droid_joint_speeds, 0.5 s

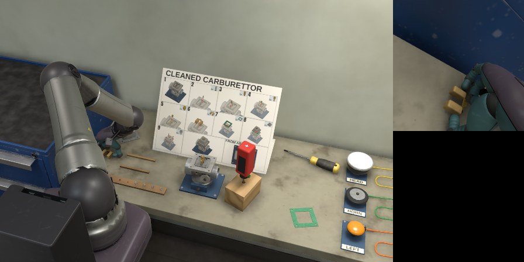R joints -38 79 -34 79 -76 -58 48, 552 257 -1, 1 3 -100, 16 99 3, 29, tips 16 16 107, 16 78 108, 6 43 74, -10 40 66, -21 39 60. Torso joints 807. Base. Camera -445 -399 1097, 72 23 -65, 30 -95 0

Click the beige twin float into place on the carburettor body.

[0.00, 0.00, 0.00, 0.00, 0.00, 0.00, 0.00, 0.81, 0.002, 0.013, 0.000, 0.002, -0.020, 0.000, 0.000, 0.000, 0.000, 0.000, 0.000, 0.000, 0.000, 0.000, 0.000, 0.000, 0.000, 0.000, 0.000]
